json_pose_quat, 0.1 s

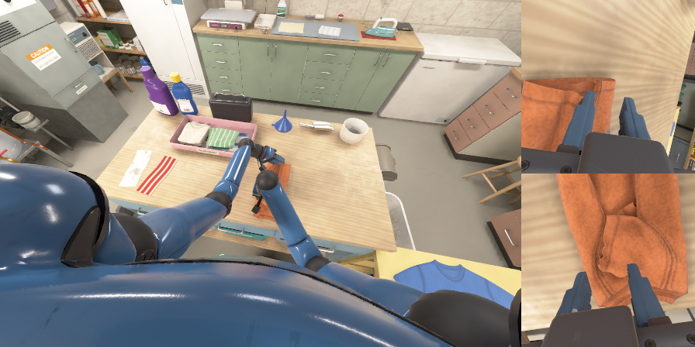R 418 68 71, 15 6 -99, -3 -100 -7, 43. L 649 30 53, 25 -72 -65, -5 -68 73, 30. Base. Camera 98 15 803, 52 11 -85, 21 -98 0
{"right": {"position": [0.418, 0.068, 0.071], "rotation": [0.031, -0.997, 0.017, -0.073], "gripper": 0.043}, "left": {"position": [0.649, 0.030, 0.053], "rotation": [0.397, 0.909, 0.027, 0.125], "gripper": 0.030}, "base": [0.000, 0.000, 0.000]}

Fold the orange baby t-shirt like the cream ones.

{"right": {"position": [0.421, 0.059, 0.079], "rotation": [0.041, -0.994, -0.027, -0.097]}, "left": {"position": [0.648, 0.036, 0.058], "rotation": [0.394, 0.910, 0.008, 0.125]}}
